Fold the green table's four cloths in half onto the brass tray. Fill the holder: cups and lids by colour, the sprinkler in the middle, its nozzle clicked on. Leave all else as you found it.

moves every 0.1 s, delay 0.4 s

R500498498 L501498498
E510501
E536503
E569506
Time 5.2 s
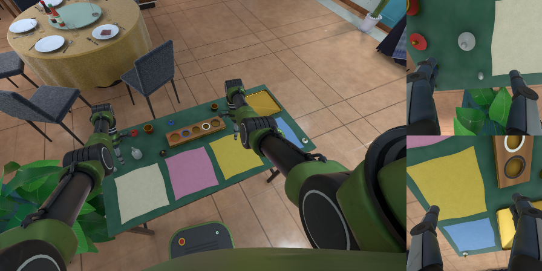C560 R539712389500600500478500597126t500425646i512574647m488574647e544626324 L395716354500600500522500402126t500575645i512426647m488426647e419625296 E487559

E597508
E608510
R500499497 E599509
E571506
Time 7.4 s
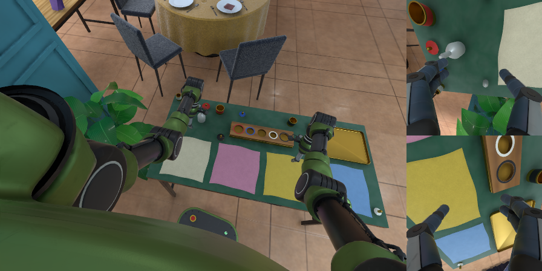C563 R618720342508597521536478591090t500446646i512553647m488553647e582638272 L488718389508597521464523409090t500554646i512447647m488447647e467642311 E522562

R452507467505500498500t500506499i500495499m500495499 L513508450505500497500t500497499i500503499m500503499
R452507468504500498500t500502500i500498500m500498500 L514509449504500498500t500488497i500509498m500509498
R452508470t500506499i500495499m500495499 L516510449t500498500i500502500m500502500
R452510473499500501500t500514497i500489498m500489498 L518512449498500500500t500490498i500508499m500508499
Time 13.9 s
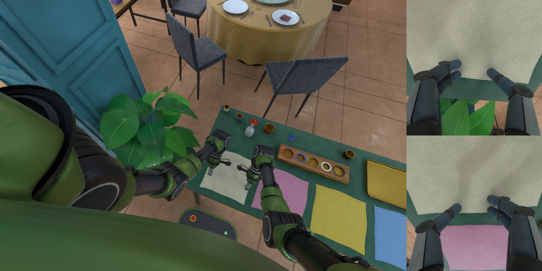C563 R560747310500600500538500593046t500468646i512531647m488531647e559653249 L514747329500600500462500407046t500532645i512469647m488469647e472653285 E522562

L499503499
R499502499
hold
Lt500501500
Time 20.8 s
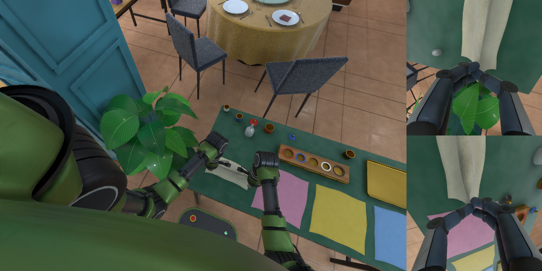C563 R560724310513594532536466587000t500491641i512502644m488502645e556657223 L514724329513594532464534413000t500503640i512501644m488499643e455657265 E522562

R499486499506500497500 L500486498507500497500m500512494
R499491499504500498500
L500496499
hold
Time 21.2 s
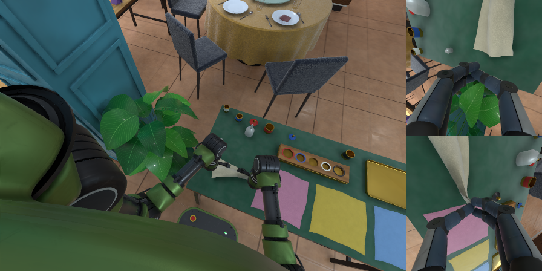C563 R561718310517589541534455583000t500491641i512502644m488502645e556657216 L514717329517590541466545417000t500503640i512501644m488499643e450657260 E522562

Lm500511494
Lt500493497i500508496m500506497
Lt500499500i500503499m500501500
Lt500504502i500499500m500497501
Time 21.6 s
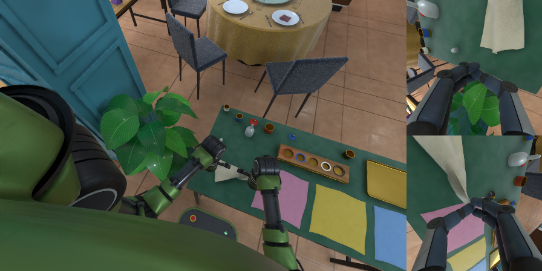C562 R560715310519587545533451581000t500491641i512502644m488502645e556657213 L514715329519587545467549419000t500503640i512501644m488499643e448657258 E522562

L501504500498500501500t500507502i500495501m500494502
L503510503495500502500t500517503i500483502m500483502
L507519506492500503500t500526503i500473502m500474502
L510528509488499505500t500524502i500471501m500474501
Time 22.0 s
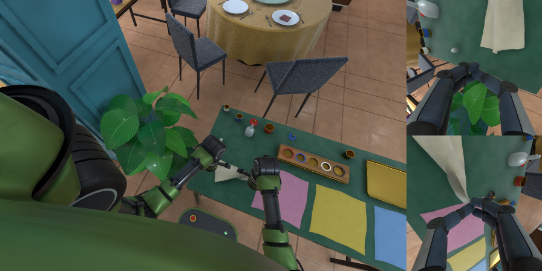C563 R560715310519587545533451581000t500491641i512502644m488502645e556657213 L514715329519587545467549419000t500504641i512500645m488498644e448657258 E522562

L513533510485499506500m500483500
L514535510484499507500
L515535509484500506500i500496500
L516535507484500506500m500499500
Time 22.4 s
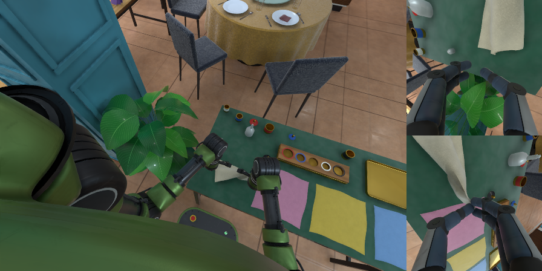C562 R560715310519587545533451581000t500491641i512502644m488502645e557657213 L515719331516590540466543416026t500524645i512482647m488479647e451657261 E522562

L516533505485500506500t500500501i500501500
L516530504486500506500
L514524503488500505500t500499500
L511517502491500503500
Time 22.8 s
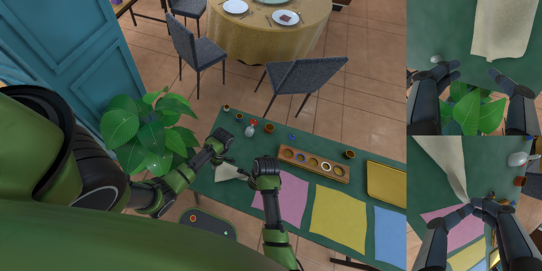C563 R560715310519587545533451581000t500491641i512502644m488502645e556657213 L520731333509597523464525410050t500534645i512467647m488467646e462656273 E522562

L506510500494500502500
hold
hold
hold
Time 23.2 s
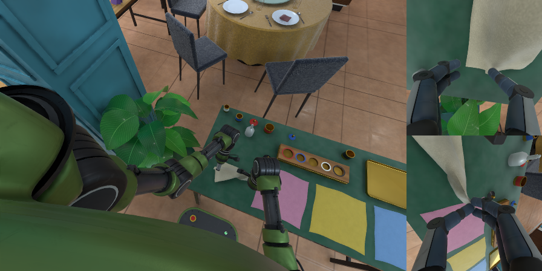C563 R560715310519587545533451581000t500491641i512502644m488502645e556657212 L525742335502600507463508407049t500534646i512467647m488467646e475651287 E522562

hold
hold
hold
hold
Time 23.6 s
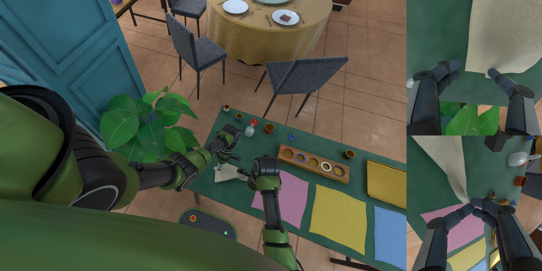C563 R560715310519587545533451581000t500491641i512502644m488502645e556657212 L526743335501600503463503407049t500533645i512468647m488467646e480649292 E522562

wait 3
L500500502
L501501505
L503503508499500501500
L504505509498500501500
L503508508
L502509505498499501500
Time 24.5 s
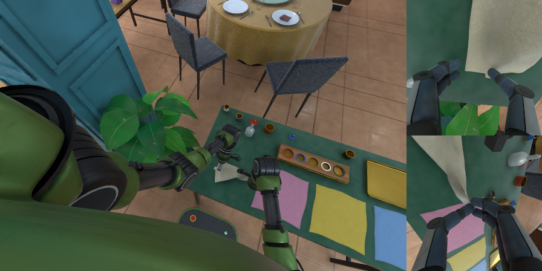C563 R560715310519587545533451581000t500491641i512502644m488502645e556657212 L526744335501600503463503407049t500533645i512468647m488467646e480649292 E522562

L500508502
L500505500499500500500
L499503499
hold
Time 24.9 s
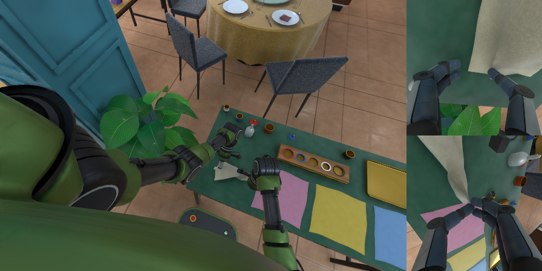C563 R560715310519587545533451581000t500491641i512502644m488502645e556657212 L527745338500600502463502407049t500533645i512468647m488467646e484645298 E522562

Lt500501501
hold
hold
hold
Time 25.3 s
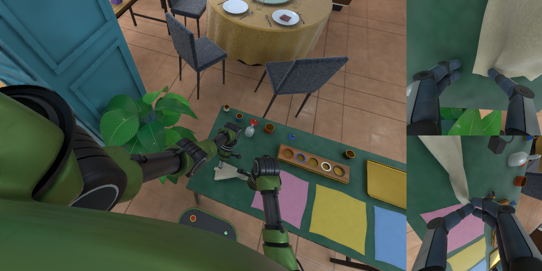C563 R560715310519587545533451581000t500491641i512502644m488502645e556657212 L528748338500600500463500407049t500533645i512468647m488467646e488642302 E522562

hold
L499500499
L499501499t500499499
L499502499
hold
L500501499
L500501500
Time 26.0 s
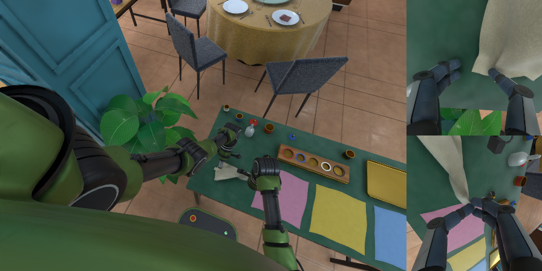C563 R560715310519587545533451581000t500491641i512502644m488502645e556657212 L528748338500600500463500407050t500534646i512468647m488467646e488642302 E522562

hold
hold
L499501499i500499500
hold
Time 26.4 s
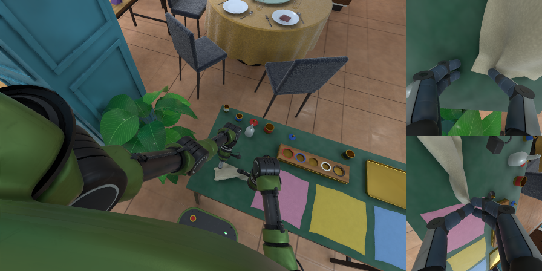C563 R560715310519587545533451581000t500491641i512502644m488502645e556657212 L528749339500600500463500407049t500534645i512468647m488467646e488641303 E522562

hold
Lt500496500i500504500m500504500
Lt500489500i500512500m500512500
Lm500512500
Lt500499500i500508500m500508500
Lt500493499i500505499m500505499
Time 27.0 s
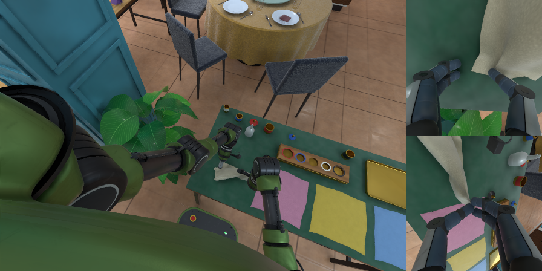C563 R560715310519587545533451581000t500491641i512502644m488502645e556657213 L528749339500600500463500407050t500534645i512468647m488467646e489640304 E522562

Lt500484495i500512496m500511496
Lt500475491i500519494m500517494
Lt500477490i500518493m500517494
Lt500487495i500512496m500511497
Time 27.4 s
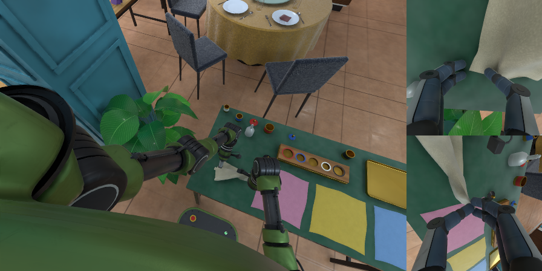C563 R560715310519587545533451581000t500491641i512502644m488502645e556657213 L528749339500600500463500407033t500528645i512477647m488478647e489640304 E522562

L499500499t500499502i500503501m500503501
L499501499t500506505i500498503m500496503
L499502499t500508505i500497503m500495503
L500502499m500496503
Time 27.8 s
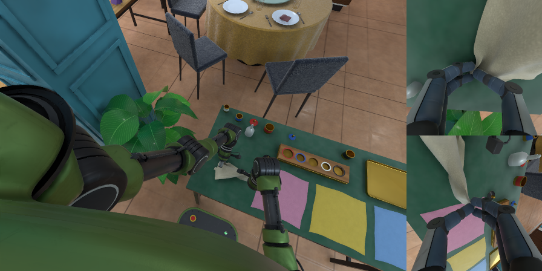C563 R560715310519587545533451581000t500491641i512502644m488502645e556657212 L528749339500600500463500407000t500505637i512493641m488494641e489640303 E522562

L499502499t500505503i500497502m500497502
Lt500505503i500496502m500496502
L499502498t500505503
L499501498t500506503i500496502
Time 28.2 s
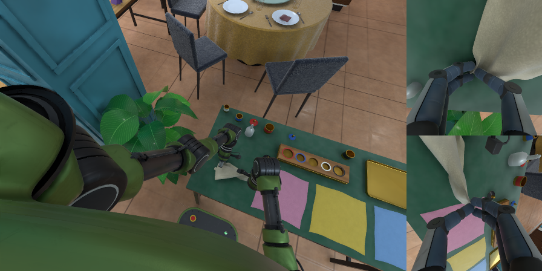C563 R560715310519587545533451581000t500491641i512502644m488502645e556657212 L528749339500600500463500407000t500509642i512493644m488492644e489640304 E522562

Lm500496502
Li500496502
Lt500509503i500490502m500491502
Lt500512504i500487503m500488503
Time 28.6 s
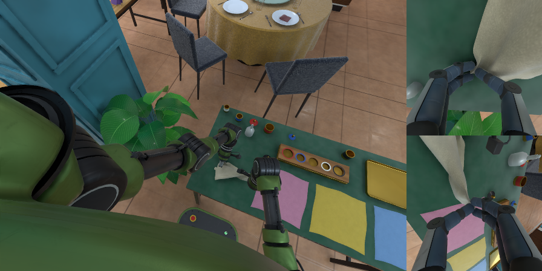C562 R560715310519587546533451581000t500491641i512502644m488502645e556657213 L528749339500600500463500407001t500510642i512492644m488492644e490639305 E522562

L499499499t500514504i500486503m500486503
Lt500514504i500487503m500488503
Lt500513503i500490502m500490502
hold
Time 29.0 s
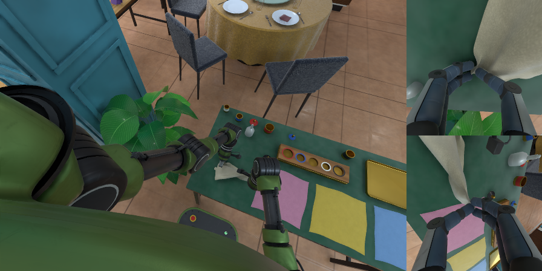C563 R560715310519587545533451581000t500491641i512502644m488502645e556657213 L528749339500600500463500407004t500511643i512490645m488489645e490639304 E522562

hold
Li500497501m500497501
Li500498501m500498501
Lt500499501i500503500m500503500
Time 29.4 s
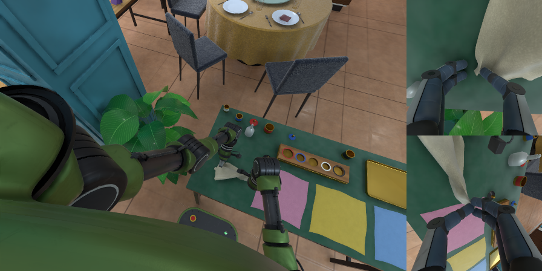C563 R560715310519587545533451581000t500491641i512502644m488502645e556657213 L528749339500600500463500407024t500520645i512478647m488479647e489640304 E522562

Lt500496500i500506499m500506499
Lt500494500
L499501498t500494499i500506499m500506499
Lt500494500i500505500m500505500
Lt500494500i500505500m500505500
Li500504500m500504500
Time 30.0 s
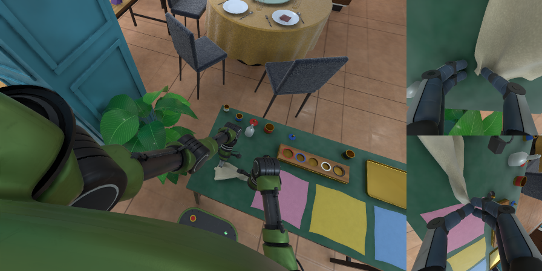C563 R560715310519587545533451581000t500491641i512502644m488502645e556657213 L528749339500600500463500407022t500520646i512480647m488481647e489640304 E522562

Lt500493499i500505500m500505500
L500501501t500492499i500505500m500505500
Li500505500m500505500
Lt500493499i500505500m500505500
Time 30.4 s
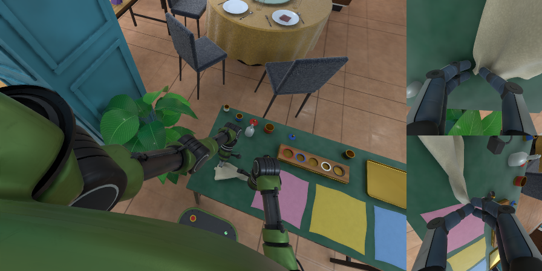C562 R560715310519587545533451581000t500491641i512502644m488502645e556657213 L528748339500600499463499407013t500517646i512486647m488487647e489640304 E522562

Lt500493499i500505500m500505500
Lt500493499i500505500m500505500
Lt500493499i500505500m500505500
Lt500493499i500506500m500505500
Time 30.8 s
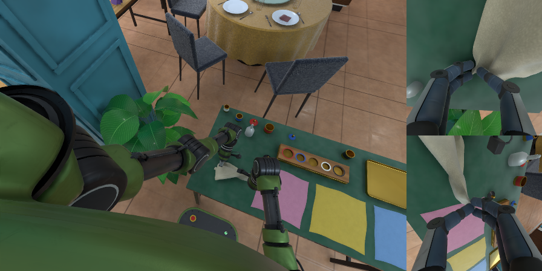C562 R560715310519587545533451581000t500491641i512502644m488502645e556657213 L528748339500600499463499407004t500513646i512491647m488492647e489640304 E522562

Lt500492499
Lt500496498i500503498m500501499
L499501500t500485493i500511495m500509496
Lt500476487i500518490m500516491
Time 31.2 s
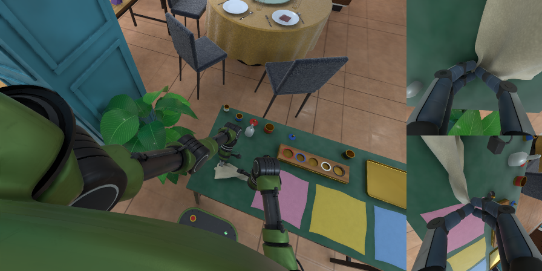C562 R560715310519587546533451581000t500491641i512502644m488502645e556657213 L528748339500600499463499407000t500509647i512495647m488497647e489640304 E522562

L499500500t500472483i500523488m500520489
hold
L499500499i500523488
hold
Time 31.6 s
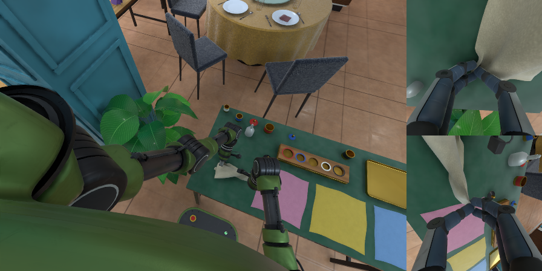C563 R560715310519587545533451581000t500491641i512502644m488502645e556657213 L528748339500600500463500407000t500508646i512496648m488500646e489640304 E522562

hold
hold
hold
hold
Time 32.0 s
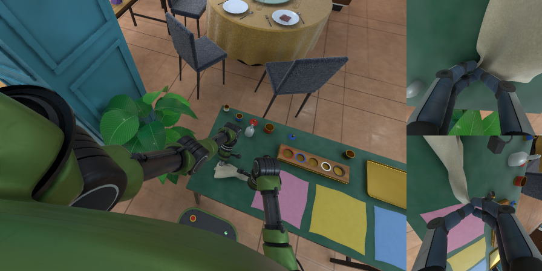C563 R560715310519587545533451581000t500491641i512502644m488502645e556657212 L528748339500600500463500407000t500506646i512496647m488503645e489640303 E522562

hold
L498496499502500499500
L496490498503500499500
R499500499 L494482497506500498500
R499500498500499500500 L492476496508500497500
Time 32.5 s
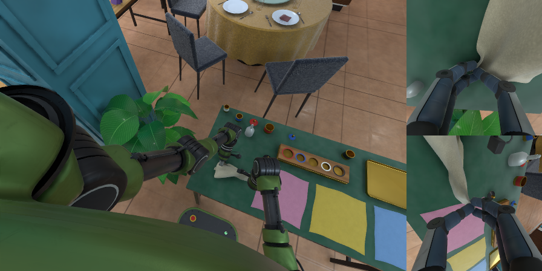C563 R560715310519587545533451581000t500491641i512502644m488502645e556657212 L528748339500600500463500407000t500506646i512496647m488503645e489640303 E522562

R498500498 L490474495509500496500
R498500497 L489473494509500496500
R498501497 L489474493510500496500
R499501497 L489474492510500496500
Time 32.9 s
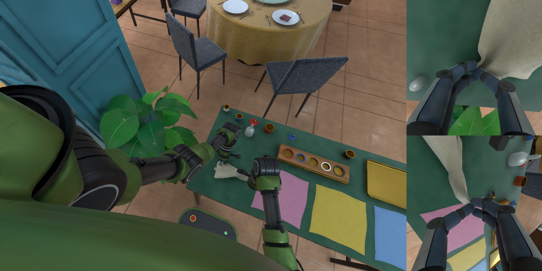C563 R560715310519587545533451581000t500491641i512502644m488502645e556657212 L527745339502600504463504407000t500506645i512496647m488503645e484645297 E522562

R498501496 L489475490511500496500
R498501494 L488475489511500496500
R497501493501500500500 L487476488511500496500
R497501492 L487476487510500496500
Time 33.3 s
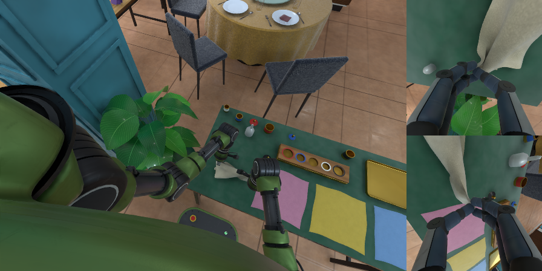C563 R560715310518587546532451581000t500491641i512502644m488502645e556657212 L524737338506599514464515408000t500506645i512497647m488503645e473653285 E522562

R496500491 L488477487510500496500
R496500491 L488477486511500496500
R496501491 L488478486511500496500
R496501490 L488478485511500495500
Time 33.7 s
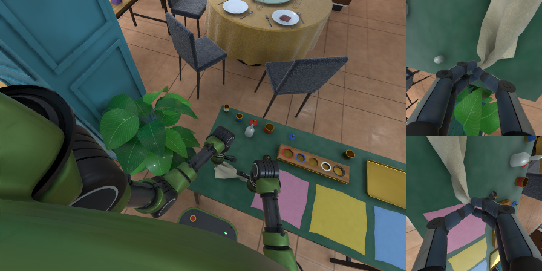C563 R559715308518587546532451581000t500491641i512502644m488502645e556656211 L520728334511596527465529411000t500506645i512497647m488503645e463656273 E522562

R496501489 L488478484510500496500
R496501489 L489478483510500496500
R496501489 L490479483509500496500
R495501488 L490479483509500496500
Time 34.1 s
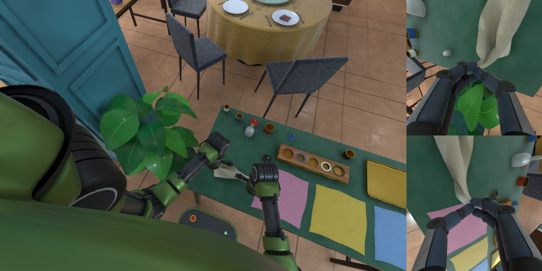C563 R558716305518587546532450581000t500491641i512502644m488502645e557656208 L516720330515591539466542416000t500506645i512497647m488503645e454657264 E522562

R495501488 L490480482508500497500
R494501487 L491480481508500497500
R495500486 L491480481508500497500
R494500486 L492480480507500497500
